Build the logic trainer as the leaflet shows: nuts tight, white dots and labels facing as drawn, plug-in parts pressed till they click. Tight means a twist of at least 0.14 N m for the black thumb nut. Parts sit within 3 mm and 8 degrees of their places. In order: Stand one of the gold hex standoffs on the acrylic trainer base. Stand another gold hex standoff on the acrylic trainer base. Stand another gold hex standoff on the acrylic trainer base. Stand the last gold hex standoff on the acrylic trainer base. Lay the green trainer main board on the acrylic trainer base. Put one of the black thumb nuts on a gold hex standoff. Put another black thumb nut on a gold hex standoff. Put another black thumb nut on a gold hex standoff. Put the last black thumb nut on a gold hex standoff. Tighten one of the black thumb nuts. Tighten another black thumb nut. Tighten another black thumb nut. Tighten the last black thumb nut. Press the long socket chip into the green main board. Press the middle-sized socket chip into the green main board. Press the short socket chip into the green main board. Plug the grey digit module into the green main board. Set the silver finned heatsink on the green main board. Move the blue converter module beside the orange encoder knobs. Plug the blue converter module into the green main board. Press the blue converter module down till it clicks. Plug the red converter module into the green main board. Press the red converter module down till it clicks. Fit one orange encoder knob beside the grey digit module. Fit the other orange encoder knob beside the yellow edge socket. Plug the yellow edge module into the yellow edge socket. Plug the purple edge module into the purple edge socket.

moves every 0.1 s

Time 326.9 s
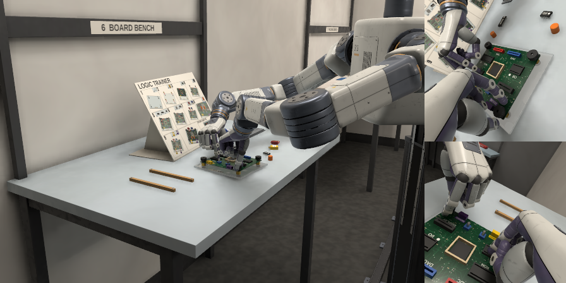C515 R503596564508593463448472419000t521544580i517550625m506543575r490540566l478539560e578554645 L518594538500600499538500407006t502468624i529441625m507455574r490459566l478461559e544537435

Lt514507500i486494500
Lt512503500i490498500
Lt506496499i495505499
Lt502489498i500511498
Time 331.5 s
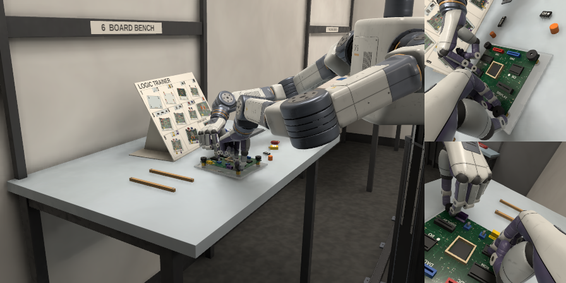C515 R503596564508593463448472419000t521544580i517550625m506543575r490540566l478539560e578554645 L519595538500600500538500407007t516469624i516440626m507455574r490459566l478461559e544537435

Lt497489497i503512496
Lt497488497i504512496
Lt497487497i504513496
Lt497486497i503513496
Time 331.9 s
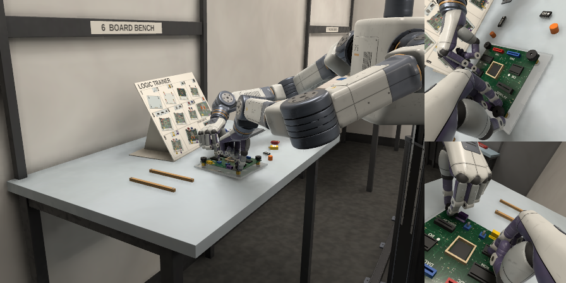C515 R503596564508593463448472419000t521544580i517550625m506543575r490540566l478539560e578554645 L519595538500600500538500407006t512469625i520441626m507455574r490459566l478461559e544537435

Lt498485498i502513496
Li500513496
Lt501486498
Lt496499499i503500500
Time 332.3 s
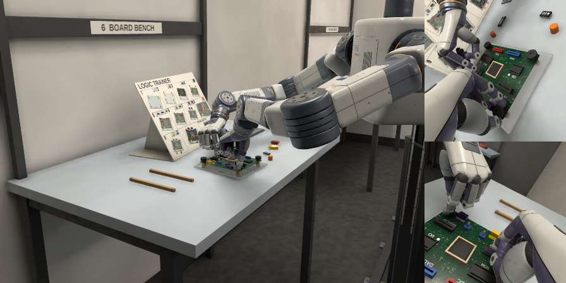C515 R503596564508593464448472419000t521544580i517550625m506543575r490540566l478539560e578554645 L519595538500600499538500407001t505466625i525445626m507455574r490459566l478461559e544537435

Lt495501500i505498500
Lt496503500i504497500
Lt501505500i499494500
Lt509507500i492493500
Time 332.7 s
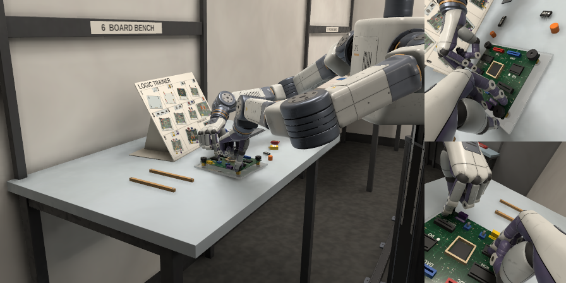C515 R502596564508593463448472419000t521544580i517550625m506543575r490540566l478539560e578554645 L518595538500600499538500407005t501468625i529441626m507455574r490459566l478461559e544537435

Lt514507500i487493500
Lt513504500i489497500
Lt507498499i494503499
Lt503490498i499510498
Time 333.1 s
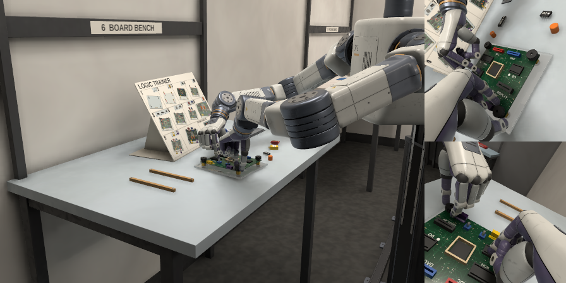C515 R502596564508593463448472419000t521544580i517550625m506543575r490540566l478539560e578554645 L518595538500600500538500407013t516473625i516436625m507455574r490459566l478461559e544537435

Lt501486497i501514497
Lt498488497i502513497
hold
Lt497489497
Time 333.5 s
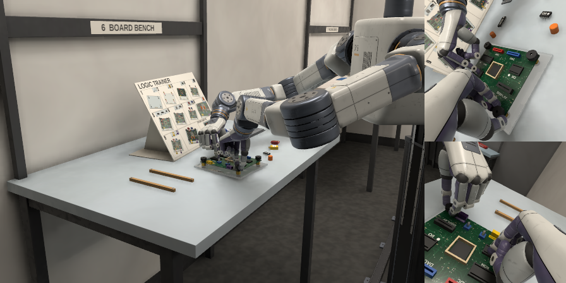C515 R503596564508593463448472419000t521544580i517550625m506543575r490540566l478539560e578554645 L519595538500600500538500407007t515469624i516440626m507455574r490459566l478461559e544537435

Lt496488497i503512496
Lt496487497i504512496
Lt496486497i504513496
Lt498485497i503513496
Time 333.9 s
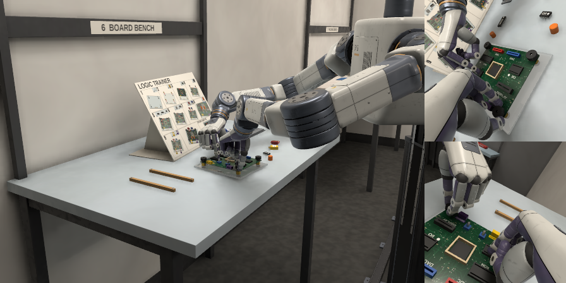C515 R503596564508593463448472419000t521544580i517550625m506543575r490540566l478539560e578554645 L519595538500600500538500407005t510468624i521441626m507455574r490459566l478461559e544537435

Lt499485498i502513496
Li500513496
Lt496497500i503501500
Lt495500499i504498500
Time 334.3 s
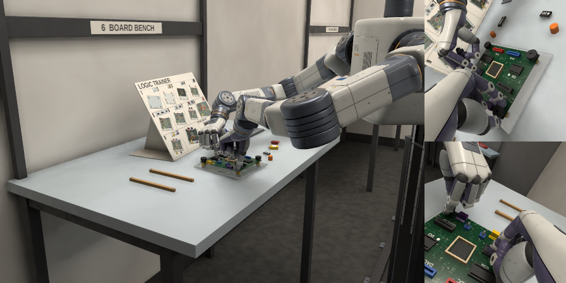C515 R502596564508593464448472419000t521544580i517550625m506543575r490540566l478539560e578554645 L519595538500600499538500407000t504465625i526445625m507455574r490459566l478461559e544537435

Lt495502500i504497500
Lt499504500i501496500
Lt506507500i495493500
Lt512507500i488493500
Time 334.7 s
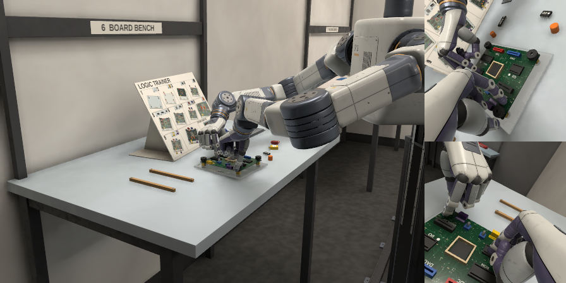C515 R502596564508593463448472419000t521544580i517550625m506543575r490540566l478539560e578554645 L518595538500600499538500407007t503469625i528440625m507455574r490459566l478461559e544537435

Lt514506500i487495501
Lt510501500i492500500
Lt505493499i497507499
Lt502487497i501513497
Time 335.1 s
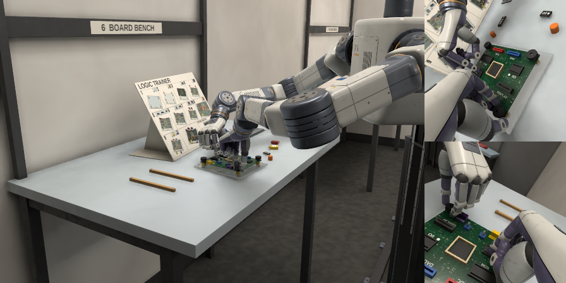C515 R502596564508593463448472419000t521544580i517550625m506543575r490540566l478539560e578554645 L518595538500600500538500407011t516472625i516437626m507455574r490459566l478461559e544537435

Lt500486497i501514497
Lt497489498i502512497
Lt497489497
Lt496489497i503512496
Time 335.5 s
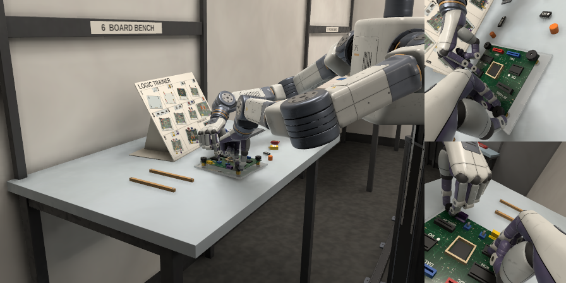C515 R503596564508593463448472419000t521544580i517550625m506543575r490540566l478539560e578554645 L519595538500600500538500407007t515469625i516440626m507455574r490459566l478461559e544537435

Lt496488497i504512496
Lt496487497i504513496
Lt497486497i504513496
Lt498485497i502513496
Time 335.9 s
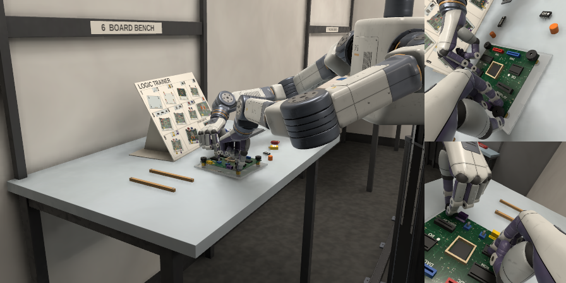C515 R503596564508593463448472419000t521544580i517550625m506543575r490540566l478539560e578554645 L519595538500600500538500407005t510468625i522442626m507455574r490459566l478461559e544537435

Lt500485498i501513496
hold
Lt495499500i503500500
Lt494502499i504497500
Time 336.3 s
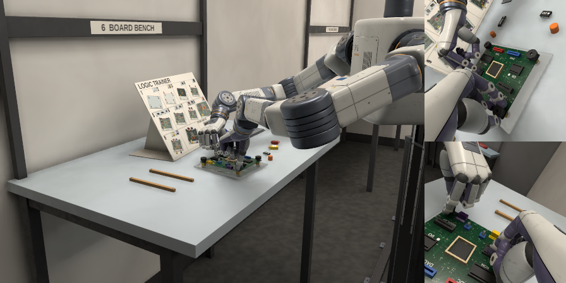C515 R502596564508593464448472419000t521544580i517550625m506543575r490540566l478539560e578554645 L518595538500600499538500407000t504465625i527445625m507455574r490459566l478461559e544537435

Lt497503499i503496500
Lt503506500i498493500
Lt510508500i490492500
Lt514507500i486494500
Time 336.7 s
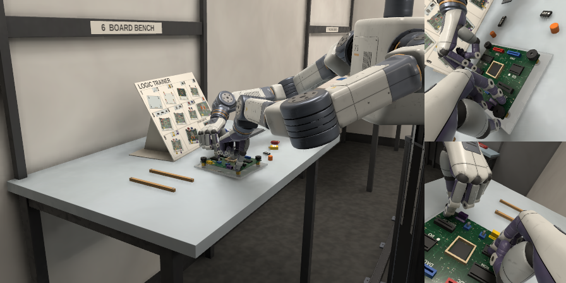C515 R502596564508593463448472419000t521544580i517550625m506543575r490540566l478539560e578554645 L518595538500600500538500407009t505471624i525438625m507455574r490459566l478461559e544537435

Lt512503500i490498500
Lt507496499i496505499
Lt502489498i500511498
Lt500486497i501514497
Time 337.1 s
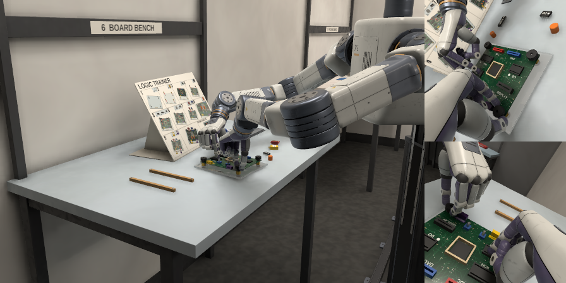C515 R502596564508593463448472419000t521544580i517550625m506543575r490540566l478539560e578554645 L518595538500600500538500407008t517470624i516439625m507455574r490459566l478461559e544537435

Lt498489498i502512497
Lt497489498i502512497
Li503512496
Lt497488497i504512496
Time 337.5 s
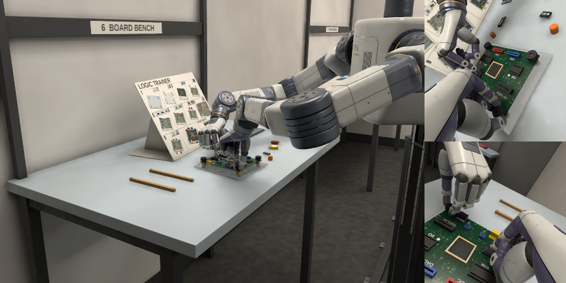C515 R503596564508593463448472419000t521544580i517550625m506543575r490540566l478539560e578554645 L519595538500600500538500407007t514469625i517440626m507455574r490459566l478461559e544537435

Lt496487497i504513496
Lt496486497i503513496
Lt498485497i502513496
Li501513496
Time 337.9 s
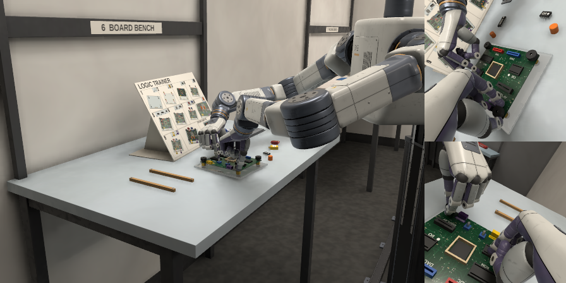C515 R502596564508593464448472419000t521544580i517550625m506543575r490540566l478539560e578554645 L519595538500600499538500407003t507467624i524443625m507455574r490459566l478461559e544537435

Lt501485498i500513496
Lt496498500i503501500
Lt495501500i504498500
Lt496502500i504496500
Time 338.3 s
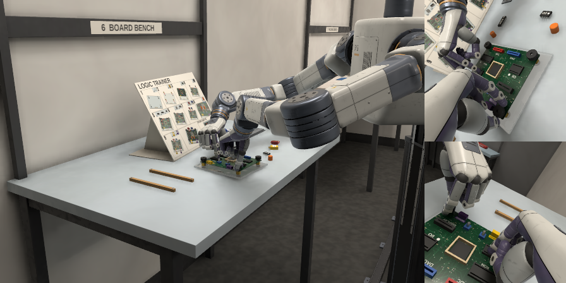C515 R502596564508593463448472419000t521544580i517550625m506543575r490540566l478539560e578554645 L518595538500600499538500407002t501466624i529444625m507455574r490459566l478461559e544537435

Lt500505500i500494500
Lt507507500i493493500
Lt513507500i487493500
Lt514505500i488496500
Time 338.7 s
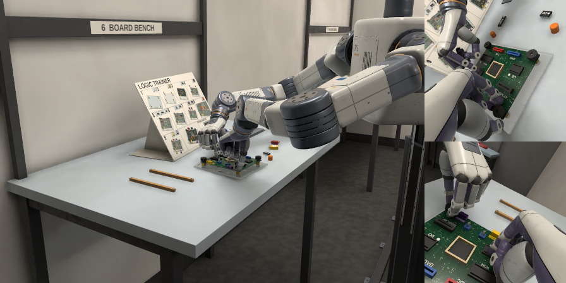C515 R502596564508593463448472419000t521544580i517550625m506543575r490540566l478539560e578554645 L518595538500600500538500407013t510473625i520436625m507455574r490459566l478461559e544537435

Lt509499499i493501500
Lt504492499i498508499
Lt501487498i501514498
Lt498488498i502513497
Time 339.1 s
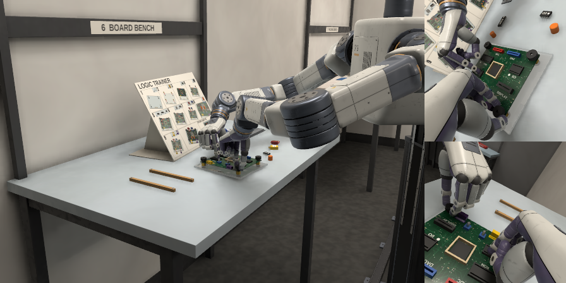C515 R502596564508593463448472419000t521544580i517550625m506543575r490540566l478539560e578554645 L518595538500600500538500407007t516469624i515439626m507455574r490459566l478461559e544537435

Lt497489497
Lt497489497i503512496
Lt497488497i503512496
Lt497488497i504513496
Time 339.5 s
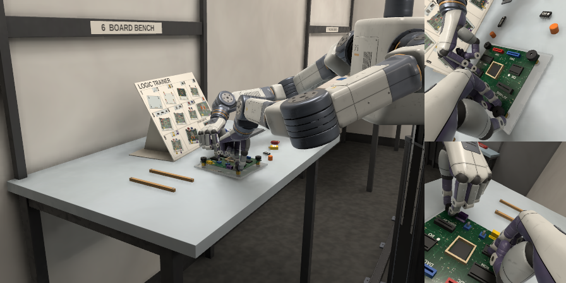C515 R503596564508593463448472419000t521544580i517550625m506543575r490540566l478539560e578554645 L519595538500600500538500407007t513469625i518440626m507455574r490459566l478461559e544537435

Lt497486497
Lt498486497i503513496
Lt499485498i501513496
Li501513496
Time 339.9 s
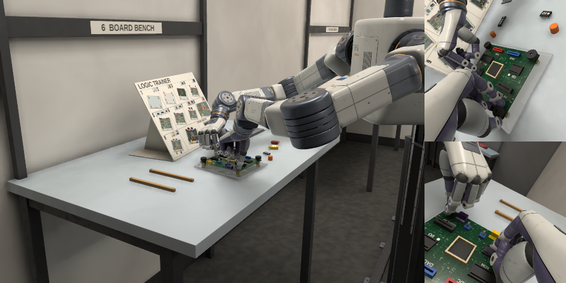C515 R502596564508593464448472419000t521544580i517550625m506543575r490540566l478539560e578554645 L519595538500600500538500407002t506467625i524443626m507455574r490459566l478461559e544537435

Lt496497500i503502500
Lt496500500i504499500
Lt495502500i504497500
Lt498503500i502496500
